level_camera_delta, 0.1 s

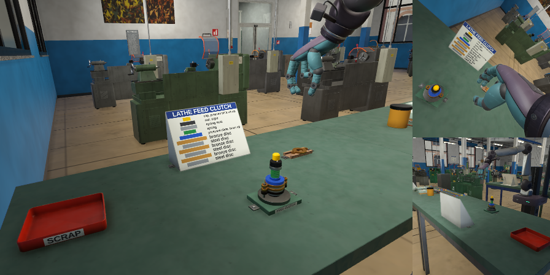R 248 106 672, 0 100 0, -53 0 85, 33, tips 15 23 124, 24 71 125, 6 71 125, -10 40 66, -22 39 60. Base. Camera 395, -1 32 95, 100 3 0

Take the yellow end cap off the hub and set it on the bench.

R482524484500514500501t500500500i500500500m500500500r500500499l501500500
